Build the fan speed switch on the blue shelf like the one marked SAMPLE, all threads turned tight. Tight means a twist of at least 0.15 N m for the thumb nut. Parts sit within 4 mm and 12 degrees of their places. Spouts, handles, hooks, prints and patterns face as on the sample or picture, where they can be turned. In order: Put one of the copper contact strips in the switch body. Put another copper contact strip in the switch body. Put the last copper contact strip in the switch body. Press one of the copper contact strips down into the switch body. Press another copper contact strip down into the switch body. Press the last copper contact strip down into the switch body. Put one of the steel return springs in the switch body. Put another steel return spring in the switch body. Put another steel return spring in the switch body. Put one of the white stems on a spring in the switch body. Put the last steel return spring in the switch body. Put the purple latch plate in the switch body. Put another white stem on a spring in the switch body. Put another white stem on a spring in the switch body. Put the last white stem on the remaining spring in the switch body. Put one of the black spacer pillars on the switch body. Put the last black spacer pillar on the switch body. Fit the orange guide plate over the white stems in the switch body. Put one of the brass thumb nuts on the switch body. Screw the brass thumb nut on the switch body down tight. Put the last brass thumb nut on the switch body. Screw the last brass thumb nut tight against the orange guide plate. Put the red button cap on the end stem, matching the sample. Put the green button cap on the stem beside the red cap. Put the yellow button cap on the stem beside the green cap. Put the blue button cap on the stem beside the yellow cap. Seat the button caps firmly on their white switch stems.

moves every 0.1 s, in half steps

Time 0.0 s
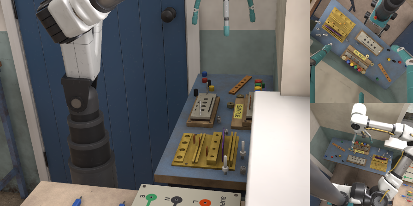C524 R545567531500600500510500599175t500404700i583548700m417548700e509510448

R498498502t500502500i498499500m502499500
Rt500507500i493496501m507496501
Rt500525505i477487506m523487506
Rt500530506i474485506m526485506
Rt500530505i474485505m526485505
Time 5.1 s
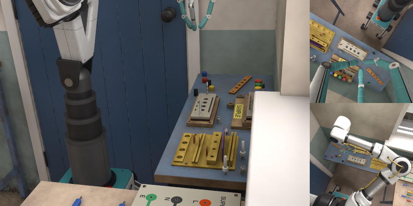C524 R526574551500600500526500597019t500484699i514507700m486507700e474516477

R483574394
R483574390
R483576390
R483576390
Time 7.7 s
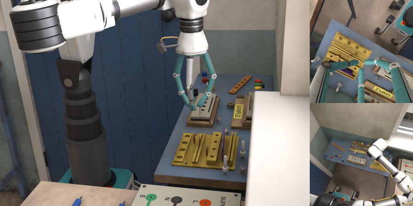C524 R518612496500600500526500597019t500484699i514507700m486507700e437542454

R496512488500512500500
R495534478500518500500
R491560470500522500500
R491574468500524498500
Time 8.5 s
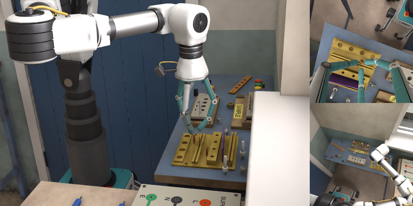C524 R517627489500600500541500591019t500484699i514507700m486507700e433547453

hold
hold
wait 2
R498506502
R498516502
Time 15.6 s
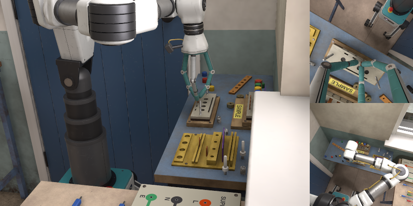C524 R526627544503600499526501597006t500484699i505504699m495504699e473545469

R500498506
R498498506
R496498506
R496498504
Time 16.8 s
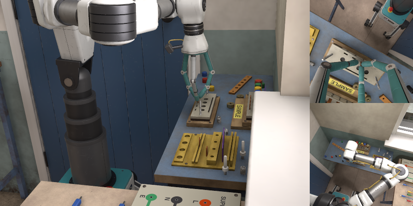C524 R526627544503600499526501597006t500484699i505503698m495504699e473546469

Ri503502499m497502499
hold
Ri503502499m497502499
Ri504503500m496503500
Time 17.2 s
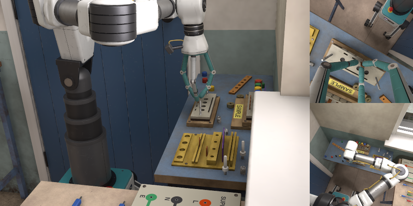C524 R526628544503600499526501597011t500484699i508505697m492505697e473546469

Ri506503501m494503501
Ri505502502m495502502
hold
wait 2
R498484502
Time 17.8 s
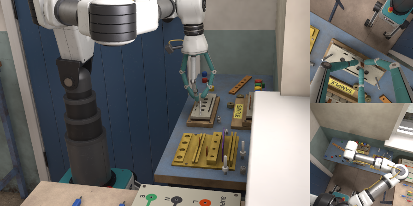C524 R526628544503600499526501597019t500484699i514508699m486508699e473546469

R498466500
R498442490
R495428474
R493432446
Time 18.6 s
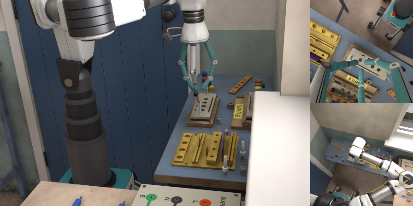C524 R524615528502600499525500597019t500484699i514508699m486508699e460540462

R486512366500498502500
R486514364500498502500
R486514364500498502500
R487514368500498502500
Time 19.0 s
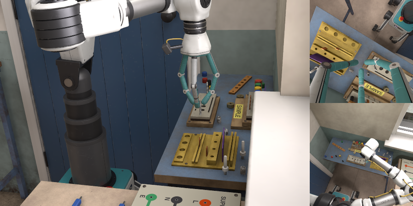C524 R522617506501600500524500597019t500484699i514508699m486508699e445543456

R487518376
R489530396498498502500e448512489
R492540420
R493546452
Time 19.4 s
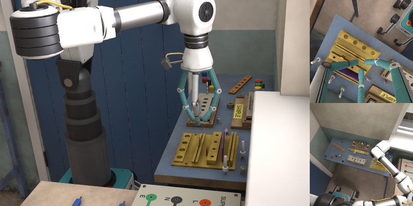C524 R521622488500600500523500597019t500484699i514508699m486508699e436545454

R497544476
R496530492
hold
hold
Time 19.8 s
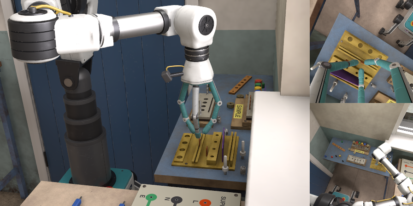C524 R520627484500600500523500597019t500484699i514508699m486508699e434547453

hold
hold
R500508502500498500500
R500518502500496500500
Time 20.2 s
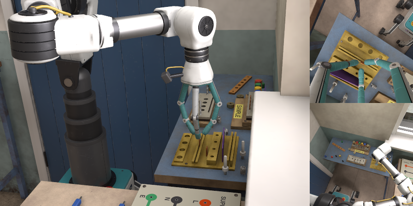C524 R520628484500600500522500597019t500484699i514508699m486508699e434547454

R498526502
R498526504
R500518504
hold
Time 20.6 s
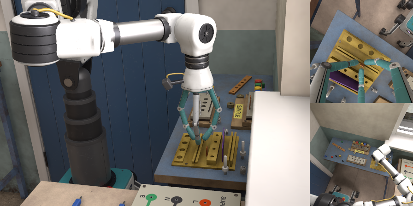C524 R520632485500600500521500598019t500484699i514508699m486508699e435549454

hold
R498498502
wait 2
Ri495497500m505497500
hold
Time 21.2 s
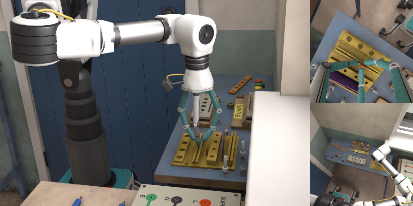C524 R520633485500600500521500598016t500484699i512507699m488507699e435549454

Ri494497499m506497499
Ri494496499m506496499
Ri494497499m506496499
hold
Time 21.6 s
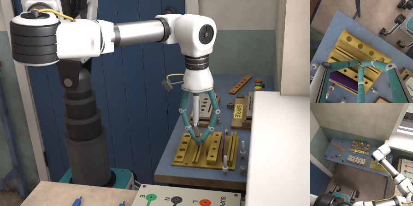C524 R520633485500600500521500598007t500484699i506503699m493503699e435549454

Ri493497498m507497498
Ri491497497m510498497
Ri490497496m510499496
Ri490499496m511500496
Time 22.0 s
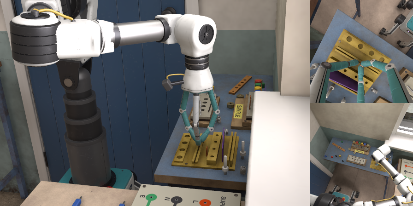C524 R520633485500600500521500598005t500484699i506501699m495501699e435549454

Ri489500496m511501496
Ri488501496
hold
hold
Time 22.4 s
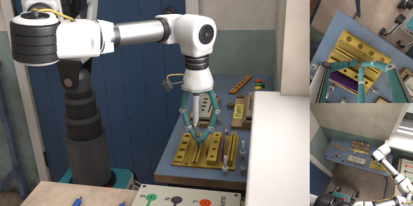C524 R520633485500600500521500598006t500484699i505503699m494503699e435549454

R500482504
R500464510
R501444528
R503432552
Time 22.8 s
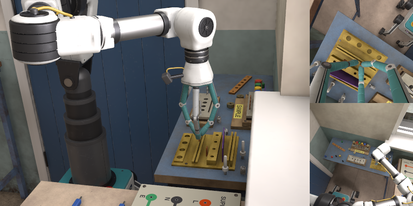C524 R520629486500600500521500598006t500484699i505503699m494503699e435548454

R504432584500502500500e534476507
R507438612e550470511
R507444628500504500500
R508448636
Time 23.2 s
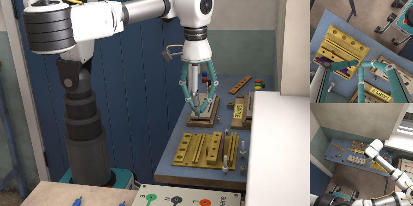C524 R522619501500600500522500598006t500484699i505503699m494503699e442544455

R506450638500504502500
R508452636
R507466632502504500500e583478536
R507486624502504500500e577482536
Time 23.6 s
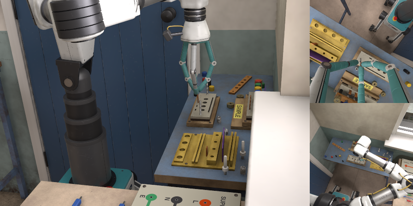C524 R523612524500600499524501597006t500484699i505503699m494503699e456539460

R503516600
R502540576
R501556550
R501562530
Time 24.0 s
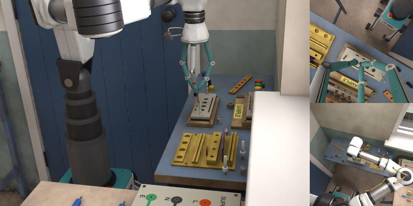C524 R524616536500600500526501597006t500484699i505503699m494503699e466540465

R500558516
R498550508
R498532504
hold
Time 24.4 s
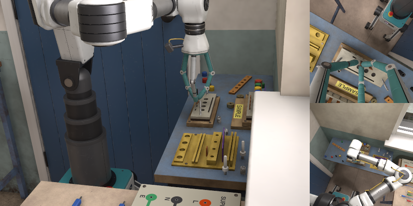C524 R524625537500600500525500597006t500484699i505503699m494503699e468544466

hold
hold
hold
R500500504498500502500
R500502504498500506500
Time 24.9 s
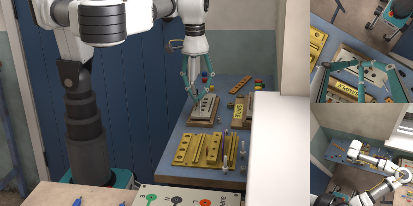C524 R524626537499600500525500597006t500484699i505503699m494503699e468545466

hold
R500502504
R498502502
R498500500
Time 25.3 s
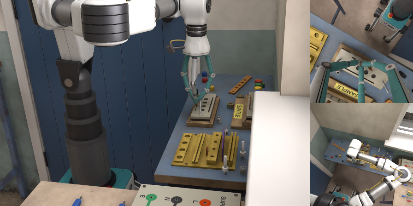C524 R524627538497600499525501597006t500484699i505503699m494503699e469545467

hold
R500498502
hold
R500498506
hold
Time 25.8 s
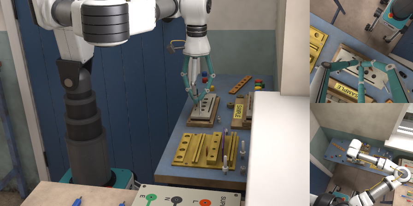C524 R524627537497600499525501597006t500484699i505503699m494503699e469545467

R496498504
hold
R496498500
hold
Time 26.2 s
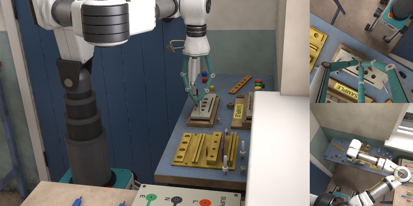C524 R524627538497600499525501597006t500484699i505503699m494503699e469545467

R500498498
hold
R502498502
R502498504
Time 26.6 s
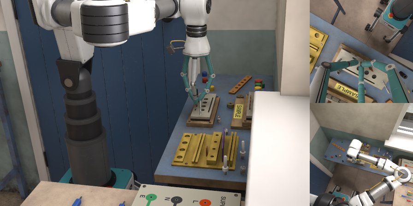C524 R524627537497600499525501597006t500484699i505503699m494503699e469545467

R500498506
R498498506
R496498506
R494498504
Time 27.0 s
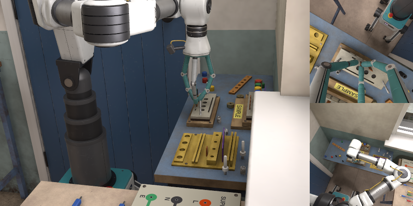C524 R524627538497600499525502597006t500484699i505503699m494503699e470545467

R496498502
R498498500
R500500500
hold
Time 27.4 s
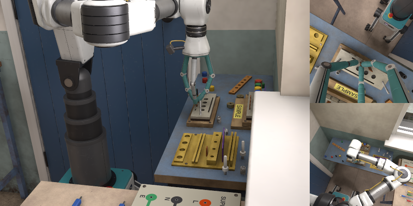C524 R524627537497600499525501597006t500484699i505503699m494503699e469545467

R500502502
hold
hold
hold
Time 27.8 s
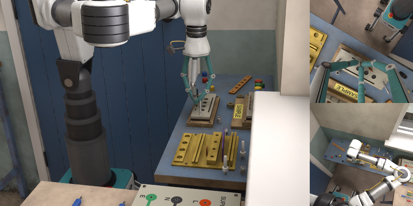C524 R524627537497600499525501597006t500484699i505503699m494503699e469546467

Ri503502499m497502499
hold
Ri503502499m497502499
Ri504503500m496503500
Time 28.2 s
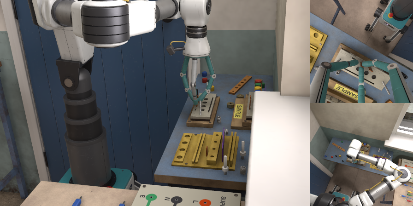C524 R524628537497600499525501597010t500484699i507505698m492505698e469546467

Ri506503501m494503501
Ri505502502m496502502
hold
hold
hold
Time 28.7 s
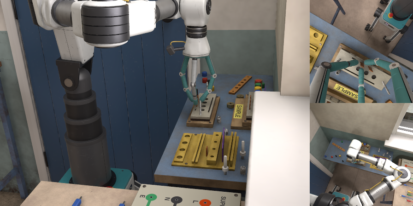C524 R524627537497600499525501597019t500484699i513508699m487508700e469546467

R498482502t500502500i498499500m502499500
R498464500t500505499i494496498m506496498e494480498
R498440488t500502500i499499500m501499500e482468492
R499426472498502498500e470464485
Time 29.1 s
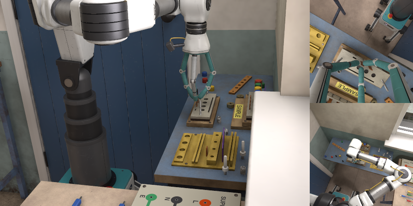C524 R524623537497600499525502597010t500488699i510505698m490505699e469543467

R497434444498504496500e447472473
R494454416498504496500
R495480390498506494500
R493500374498506494500
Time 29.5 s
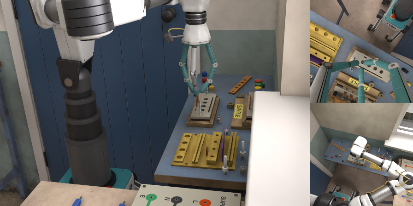C524 R524615525499600499528501596014t500487699i512507699m488506699e459540462

R494512366498506492500
R492516362498506492500
R492518362496506492500
R492518362496508492500e407516476
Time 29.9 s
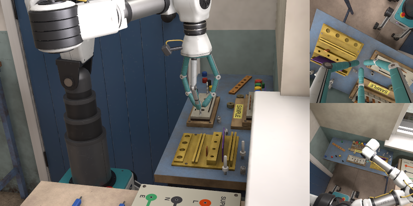C524 R523617506503600499530501595014t500487699i512507699m488506699e443544456

R494518362496508492500e416512482
R494518366496508492500
R495522382498506492500
R497528402498504494500
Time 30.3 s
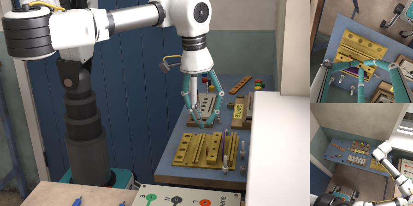C524 R523621482508600497535500594014t500487699i512507699m488506699e431546453

R498532434
R499534462498502498500
R500526484
hold
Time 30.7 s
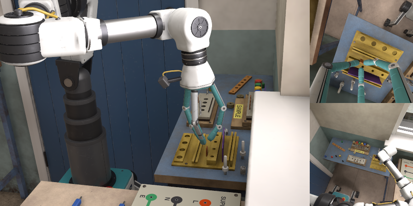C524 R523627473509600497536500593014t500487699i512507699m488506699e427548453

hold
hold
hold
R500508502498502498500
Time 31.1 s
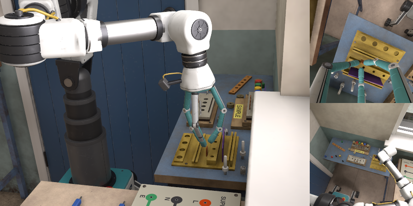C524 R523627473509600496536500593014t500487699i512507699m488506699e427548453

R500516502
R500524502
R502524502
R502518502
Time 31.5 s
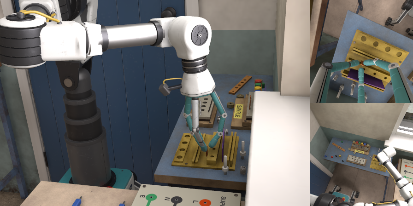C524 R523631472510599496537500593014t500487699i512507699m488506699e428549453

hold
hold
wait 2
Ri494497499m506497499
hold
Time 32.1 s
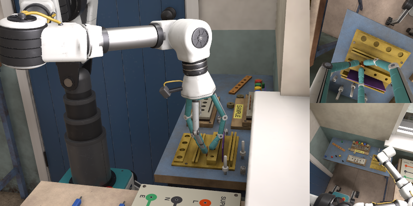C524 R524632472510599496537500593014t500487699i512507699m488506699e428549453

Ri494497499m506497499
Ri495497499m505497499
Ri494497499m506497498
Ri494497499m507497498
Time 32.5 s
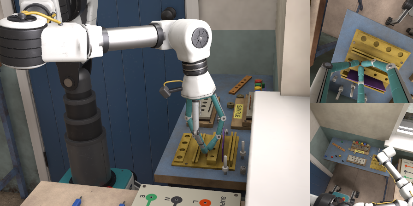C524 R524632472510599496537500593005t500487699i506502699m494502699e428549453

Ri493498498m508498497
Ri491498497m510499497
Ri490499496m511500496
Ri489500496m511501496
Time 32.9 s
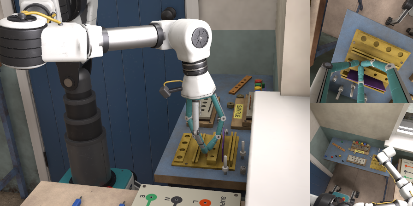C524 R524632472510599496537500593004t500487699i506502699m495502698e428549453

hold
hold
R496482504
R496464510
